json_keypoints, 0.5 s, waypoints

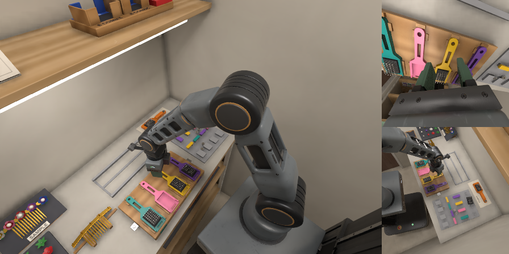R 451 125 99, 0 0 -100, 59 -81 0, 48. Base. Camera 89 321 759, 47 -49 -73, -71 -70 1
{"arm": {"points": [450.2, 125.0, 218.8, 430.8, 152.8, 98.8, 470.8, 98.1, 98.8]}, "base": [0.0, 0.0, 0.000]}

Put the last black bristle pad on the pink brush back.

{"arm": {"points": [572.6, -29.7, 218.2, 542.8, -16.7, 97.8, 605.5, -42.5, 98.6]}}
